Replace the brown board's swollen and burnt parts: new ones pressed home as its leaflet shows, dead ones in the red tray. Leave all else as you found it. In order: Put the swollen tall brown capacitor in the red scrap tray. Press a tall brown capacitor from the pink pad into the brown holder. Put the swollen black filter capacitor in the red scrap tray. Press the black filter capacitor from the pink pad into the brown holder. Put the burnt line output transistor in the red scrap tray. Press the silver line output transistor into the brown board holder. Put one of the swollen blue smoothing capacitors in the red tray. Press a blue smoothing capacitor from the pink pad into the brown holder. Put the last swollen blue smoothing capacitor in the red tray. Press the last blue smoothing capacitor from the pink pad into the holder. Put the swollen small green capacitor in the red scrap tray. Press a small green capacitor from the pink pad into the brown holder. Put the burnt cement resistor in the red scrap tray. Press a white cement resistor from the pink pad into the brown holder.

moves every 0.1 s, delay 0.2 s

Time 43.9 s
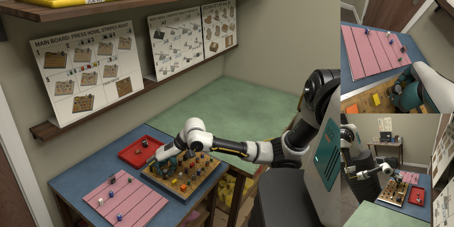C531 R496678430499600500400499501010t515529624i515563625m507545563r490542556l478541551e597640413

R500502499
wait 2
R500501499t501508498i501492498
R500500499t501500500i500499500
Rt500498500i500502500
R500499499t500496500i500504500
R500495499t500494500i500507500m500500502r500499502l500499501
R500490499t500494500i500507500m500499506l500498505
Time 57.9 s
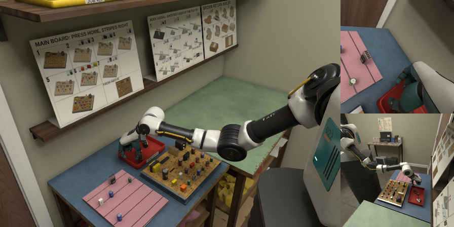C531 R457677450501600500403501523022t514521624i515573626m507543573r490541564l479539559e551628409

R481494464501519501500r500499501
R489497477500512501500
R495498489500506500500
hold
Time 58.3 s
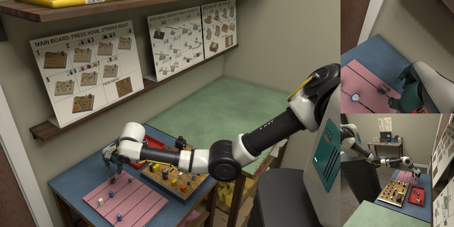C531 R445674430500600500419500559022t514521625i515573626m507544574r490541565l478539559e541627390

hold
hold
hold
R501502498t500505500i500494500
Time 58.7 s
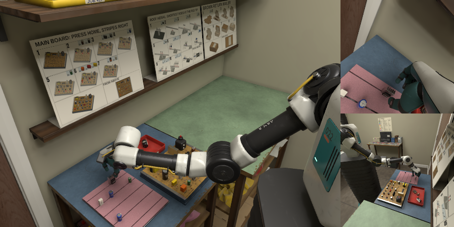C531 R444674428500600500422500563022t514521625i515573626m507544574r490540566l479539559e539626387

R501506499
R501510499t500502500i500498500
R501511500t501505499i501494499
R501512499t500502500i500499500
R501511499500499500500
